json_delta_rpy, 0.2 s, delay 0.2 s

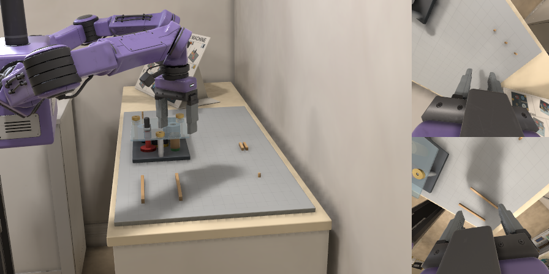R 437 -303 171, 0 1 -100, 68 -73 -1, 80. L 505 256 144, 0 -1 -100, -43 90 0, 39. Base. Camera 230 -1585 574, 20 93 -32, 98 -22 -2

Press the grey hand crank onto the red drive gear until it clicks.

{"right": {"position": {"x": -0.1, "y": -2.0, "z": -0.3}, "rotation": {"roll": 0.0, "pitch": 0.1, "yaw": -0.3}}}
